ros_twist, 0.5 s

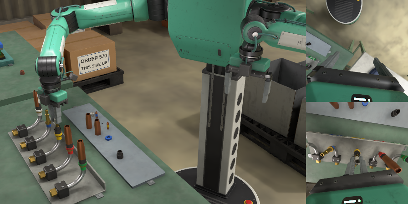R 639 -350 157, 0 0 -100, 13 99 0, 16. L 426 282 331, 0 0 -100, 0 100 0, 110. Base. Camera 1501 606 884, -75 -47 -47, -52 85 -1

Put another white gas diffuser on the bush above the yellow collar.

right_twist: {linear: {x: 0.000, y: 0.002, z: -0.014}, angular: {x: 0.00, y: 0.00, z: 0.00}}
right_gripper: {position: 0.000}
left_twist: {linear: {x: 0.000, y: 0.000, z: 0.000}, angular: {x: 0.00, y: 0.00, z: 0.00}}
left_gripper: {position: 0.110}
cmd_vel: {linear: {x: 0.000, y: 0.000}, angular: {z: 0.000}}
